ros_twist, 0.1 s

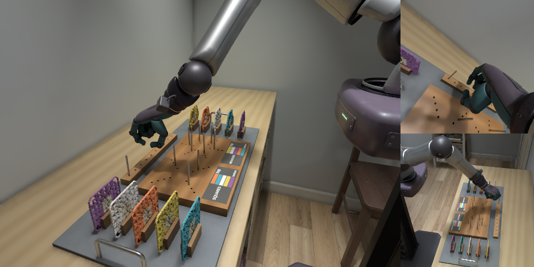R 605 93 108, 9 0 -100, 100 0 9, 6, tips 18 32 106, 18 62 108, 7 44 69, -10 40 62, -22 40 56. Base. Camera 277 588 421, 30 -85 -43, -94 -34 0

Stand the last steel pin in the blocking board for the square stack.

twist: {linear: {x: 0.107, y: 0.087, z: -0.048}, angular: {x: 0.00, y: 0.00, z: 0.00}}
gripper: {position: 0.006}
thumb: {thumb_x: 0.000, thumb_y: 0.000, thumb_z: 0.000}
index: {index_x: 0.000, index_y: 0.000, index_z: 0.000}
middle: {middle_x: 0.000, middle_y: 0.000, middle_z: 0.000}
ring: {ring_x: 0.001, ring_y: -0.004, ring_z: 0.017}
little: {little_x: 0.000, little_y: 0.000, little_z: 0.000}
cmd_vel: {linear: {x: 0.000, y: 0.000}, angular: {z: 0.00}}
